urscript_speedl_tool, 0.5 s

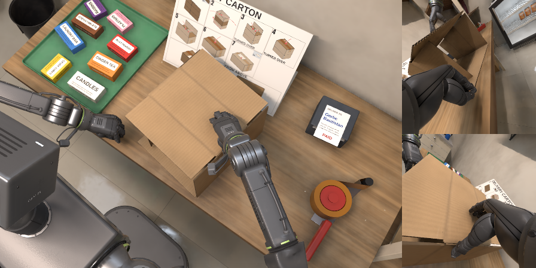R 49 991 379, -4 99 15, -33 -16 93, 81, tips 13 -10 104, 18 87 104, 2 89 106, -11 89 102, -24 87 86. L -255 1133 424, 23 97 -3, -97 23 7, 0, tips 12 -36 102, 19 -42 105, 3 -41 105, -10 -42 102, -23 -44 91. Base. Camera 1182, 0 93 36, 100 0 0

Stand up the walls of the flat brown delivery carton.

speedl(in_tool([-0.037, -0.052, -0.031, -0.36, 0.54, 0.56]), a=5) # right
rq_move(30) # right
set_thumb([0.000, 0.000, 0.001]) # right
set_index([0.000, -0.011, 0.000]) # right
set_middle([0.001, -0.006, 0.000]) # right
set_ring([0.000, -0.012, 0.000]) # right
set_little([0.000, -0.006, 0.002]) # right
speedl(in_tool([-0.132, -0.008, -0.041, -0.12, 0.37, -0.80]), a=5) # left
rq_move(254) # left
set_thumb([0.000, 0.000, 0.000]) # left
set_index([0.000, 0.000, 0.000]) # left
set_middle([0.000, 0.000, 0.000]) # left
set_ring([0.000, 0.000, 0.000]) # left
set_little([0.000, 0.000, 0.000]) # left
set_base([0.000, 0.000, 0.000])
